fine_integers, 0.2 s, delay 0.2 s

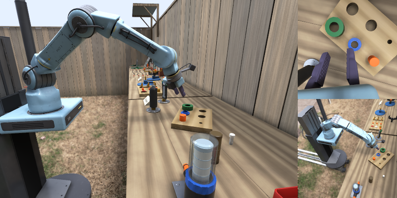R 744 -161 125, 49 20 -85, 40 -92 1, 35. Camera 508 -841 304, 11 95 -28, 99 -12 -1
74352,-16089,12526,-28634,-5983,-8181,3523

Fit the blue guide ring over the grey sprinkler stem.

76496,-18276,7380,-28460,-6294,-8236,3524
